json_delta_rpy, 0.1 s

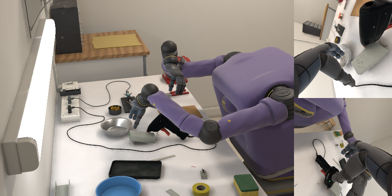R 488 -66 210, 25 22 -94, -23 96 16, 66, tips 17 -1 106, 26 81 107, 7 81 107. L 684 -12 109, 43 -1 -90, 2 100 1, 76, tips 17 6 106, 26 -86 107, 7 -86 107. Camera 878 1544 883, -15 -91 -39, -98 18 -4

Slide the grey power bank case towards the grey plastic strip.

{"right": {"position": {"x": -0.3, "y": 6.2, "z": -3.8}, "rotation": {"roll": -2.1, "pitch": -1.7, "yaw": 1.3}}, "left": {"position": {"x": 0.5, "y": -2.7, "z": -8.1}}}
